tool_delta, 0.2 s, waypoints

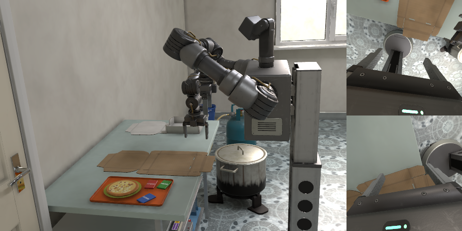R 81 716 1923, 3 99 10, 94 1 -34, 110. L 129 483 1654, 0 100 0, 24 0 97, 110. Base. Camera 804, -2 29 96, 100 7 0

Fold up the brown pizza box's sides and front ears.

R499501503500500500460 L505496508500500477460 B500500500
